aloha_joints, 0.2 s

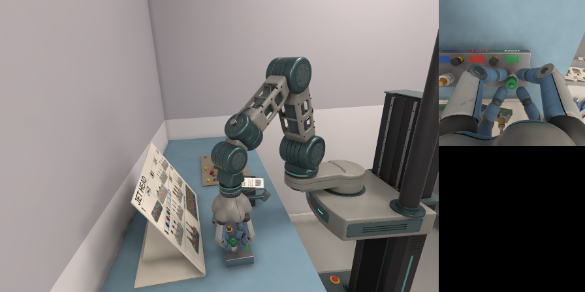R joints -8 -28 12 123 0 45 -14, 484 207 65, 0 0 -100, 65 76 0, 32, tips 0 -25 158, 25 0 157, 0 25 157, -25 0 157. Torso joints 593. Base. Camera 521 764 568, -2 -94 -35, -100 5 -6
[-0.133, -0.486, 0.210, 2.146, 0.000, 0.782, -0.248, 0.20, 0.000, -0.025, 0.158, 0.025, 0.000, 0.157, 0.000, 0.025, 0.157, -0.025, 0.000, 0.157, 0.593, 0.000, 0.000, 0.000]

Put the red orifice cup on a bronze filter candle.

[-0.133, -0.486, 0.203, 2.144, 0.000, 0.791, -0.248, 0.20, 0.000, -0.025, 0.158, 0.026, 0.000, 0.157, 0.000, 0.026, 0.157, -0.025, 0.000, 0.157, 0.593, 0.000, 0.000, 0.000]
